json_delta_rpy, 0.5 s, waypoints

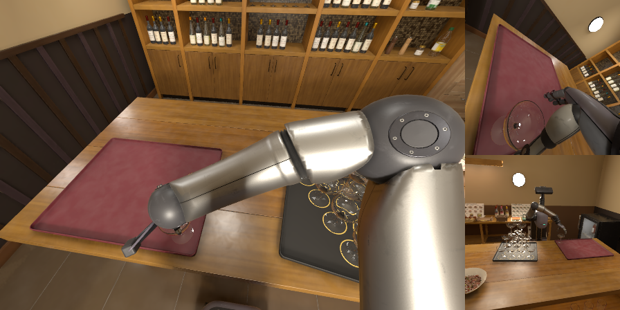R 317 198 1066, 0 0 -100, 73 69 0, 81, tips 13 -19 99, 18 94 102, 3 98 101, -11 98 98. Base. Camera 130 11 1500, 68 9 -72, 13 -99 0

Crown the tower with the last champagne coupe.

{"arm": {"position": {"x": -1.7, "y": 1.4, "z": -35.6}, "rotation": {"roll": 0.0, "pitch": 0.0, "yaw": 1.0}, "index": {"index_x": 0.5, "index_y": 3.5, "index_z": -3.1}, "middle": {"middle_x": 0.0, "middle_y": -0.7, "middle_z": -0.4}, "ring": {"ring_x": 0.0, "ring_y": 0.1, "ring_z": -0.1}}, "base": {"forward": -0.2, "left": -0.1, "turn_left": 0.0}}
